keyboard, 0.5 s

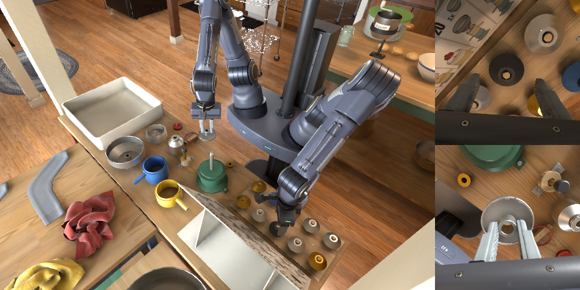R -44 720 776, 0 100 0, -100 0 -1, 24. L 208 810 422, 0 100 0, 8 0 100, 72. Base. Camera 1670, 0 72 69, 100 0 0

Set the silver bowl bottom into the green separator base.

R> d16 r49 s94 x4
